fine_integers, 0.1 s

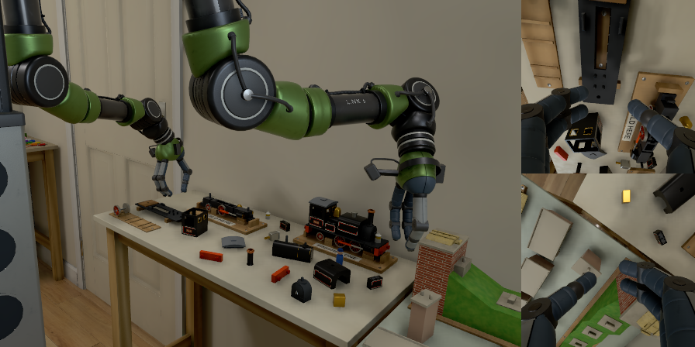R 427 -442 168, 0 0 -100, 77 64 0, 25, tips 0 -22 145, 12 20 147, -12 20 147. L 478 264 86, -2 -22 -98, 100 -1 -2, 43, tips 0 31 145, 12 -29 146, -12 -30 146. Base. Camera -269 -682 452, 74 62 -25, 65 -76 4
42703,-44175,16846,-13286,-28450,-27,2491,0,-2162,14539,1152,2039,14666,-1152,2039,14666,47798,26418,8593,21176,21097,-2477,4316,0,3080,14500,1152,-2940,14629,-1151,-2952,14639,0,0,0

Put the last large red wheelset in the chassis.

42699,-44188,16837,-13287,-28451,-19,2520,0,-2188,14546,1151,2074,14676,-1151,2074,14676,43581,31024,8423,21628,21541,-1472,4355,0,3026,14496,1152,-2928,14633,-1152,-2935,14645,6,-4,-1
